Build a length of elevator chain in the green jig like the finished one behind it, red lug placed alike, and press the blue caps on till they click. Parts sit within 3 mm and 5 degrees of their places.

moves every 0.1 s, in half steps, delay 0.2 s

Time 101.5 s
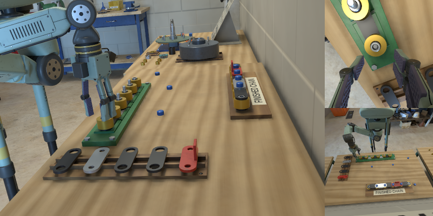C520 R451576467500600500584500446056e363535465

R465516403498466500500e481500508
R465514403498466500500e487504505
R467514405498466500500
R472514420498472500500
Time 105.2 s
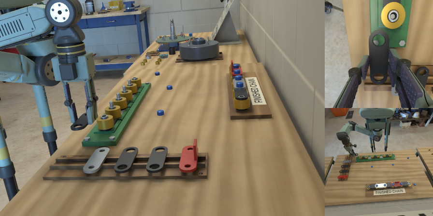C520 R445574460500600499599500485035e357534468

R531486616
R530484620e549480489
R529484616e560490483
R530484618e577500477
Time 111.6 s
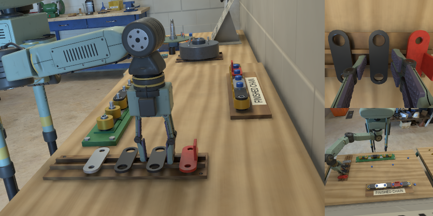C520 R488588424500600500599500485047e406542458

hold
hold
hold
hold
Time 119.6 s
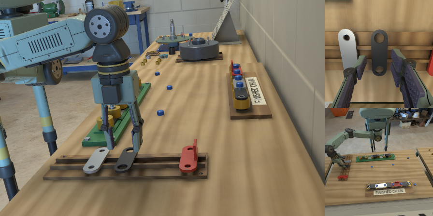C520 R471581426500600501599501485047e389539458

R500502500
R500516500
R500532500
R500536500
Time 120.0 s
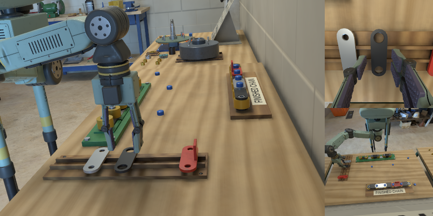C520 R471581426500600500599500485047e389539458

R500528500
R500516500
hold
hold
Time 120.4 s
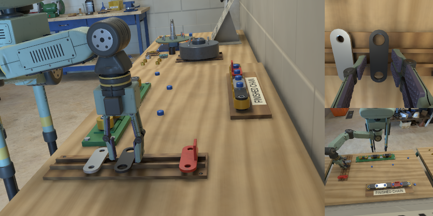C520 R471587426500600500599500485047e388542457

hold
R500500500500500500476
hold
hold
hold
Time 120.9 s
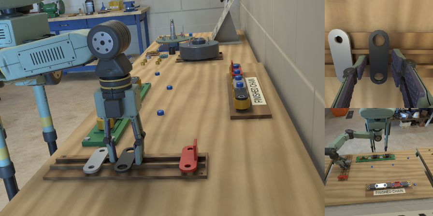C520 R472588426500600500599500485045e388543457

hold
hold
hold
hold
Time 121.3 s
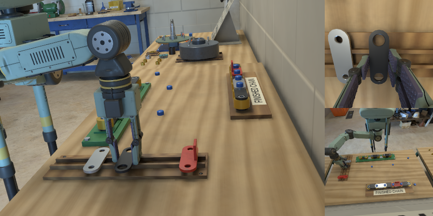C520 R472588426500600500599500485035e388543457

R498488511
R492468528
R483454555
R475454583
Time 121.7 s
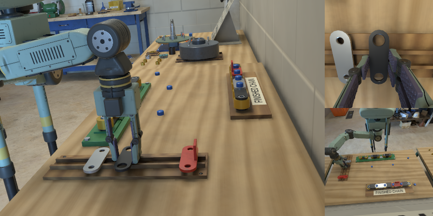C520 R471585429500600500599500485035e387541458

R470462605
R468468615
R467472614
R466472616
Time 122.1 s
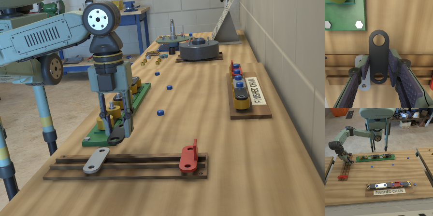C520 R466578445500600499599500485035e380537459

R466472616
R468474615
R470480605e479474515
R474492589e482480512
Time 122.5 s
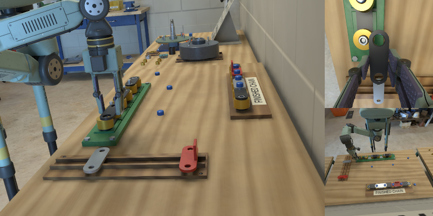C520 R459572468500600499599500485035e372533462

R482500559
R492502528
hold
hold
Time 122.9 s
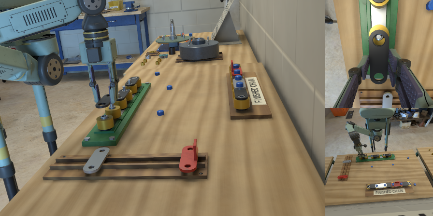C520 R455571484500600500599500485035e368529465

R502500500
hold
hold
hold
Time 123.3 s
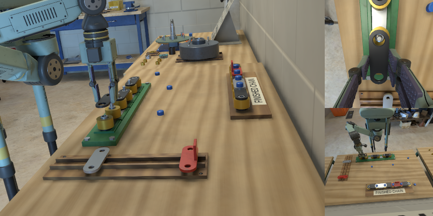C520 R455571484500600500599500485035e369529465

hold
R502518500
R502534500
R500538500
R498530500
R500520500
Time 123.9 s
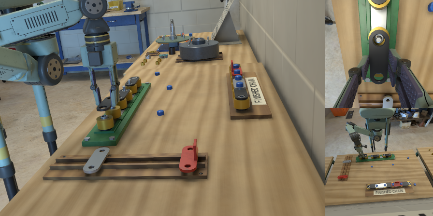C520 R455574484500600500599500485035e369531464

R500514500
R500508500
hold
R500502500
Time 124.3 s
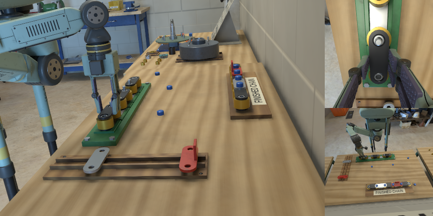C520 R455579484500600500599500485035e368533464

hold
R500502500500500500512
hold
hold
hold
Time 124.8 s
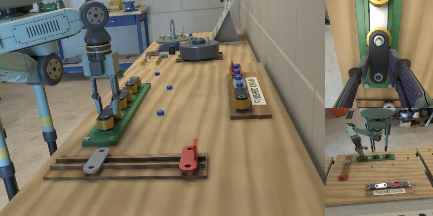C520 R455580484500600500599500485036e368533463

hold
hold
R500496500
R499472496
R499450486
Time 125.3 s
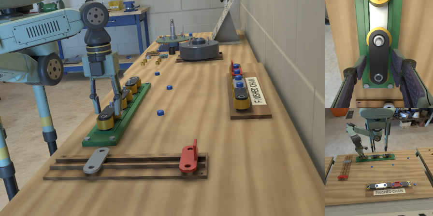C520 R455580484500600500599500485047e368533463

R501460449
R501486410
R500510387500500500500e491520496
R499518384
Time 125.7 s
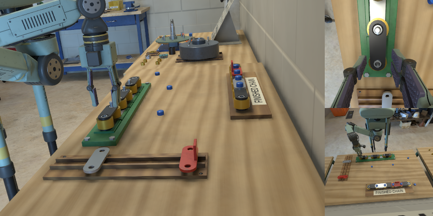C520 R455573475500600500599500485047e368533464

R499522384
R501524381e507518492
R499524384e510492500
R500522387e514488499
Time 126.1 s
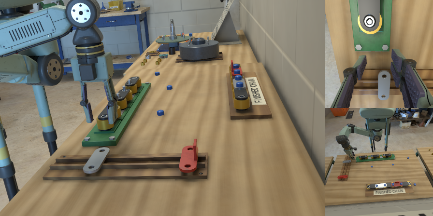C520 R455577451500600501599500485047e368537462

R500518404e519500494
R501518422e519510492
R500512455
hold
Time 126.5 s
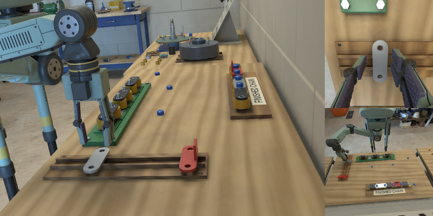C520 R455580433500600501599500485047e371536462

hold
hold
hold
hold
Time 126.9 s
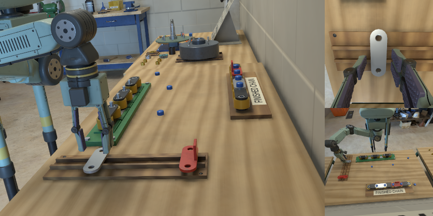C520 R455581429500600500599500485047e372537461

R500516500
R500532500
R500536500
R500526500
R500514500
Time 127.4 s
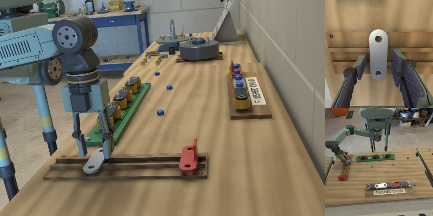C520 R455585429500600500599500485047e372538461

hold
hold
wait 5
R498500500500500500476
hold
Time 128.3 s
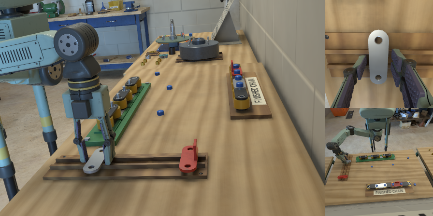C520 R455588429500600500599500485047e371540461

hold
hold
hold
hold
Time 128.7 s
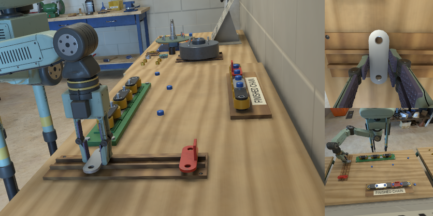C520 R455588429500600500599500485035e371540461

hold
hold
R501484504
R502458508
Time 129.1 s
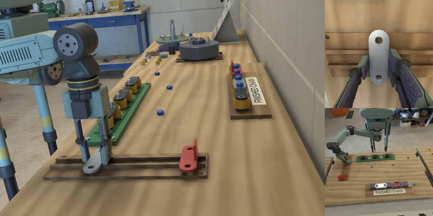C520 R455588429500600500599500485035e371540461

R502438530
R505434562
R508450592
R509468609
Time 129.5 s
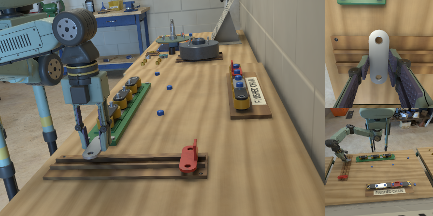C520 R455579433500600500599500485035e371536462

R508484613
R508490613
R509492617
R509492615e504474509
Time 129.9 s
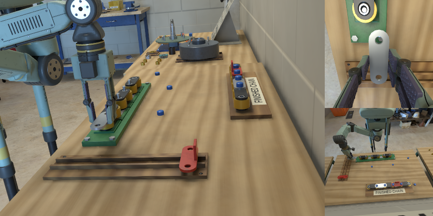C520 R457573458500600499599500485035e369530465

R509492617
R509494617e524490497
R509494617e536506488
R509492617
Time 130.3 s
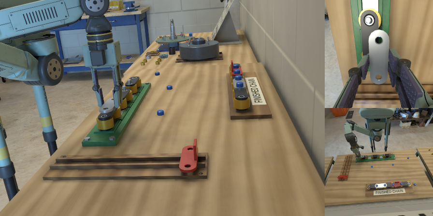C520 R459571478500600499599500485035e370526466

R509492615e553496490
R509492617e567496489
R511494616e572490494
R511492616e585492498
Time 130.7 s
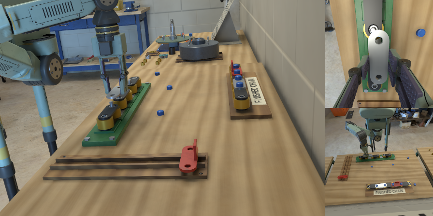C520 R460570502500600499599500485035e378525465

R509492619e595488504
R509494615e606496506
R508500603e604502508
R508508586e598514507
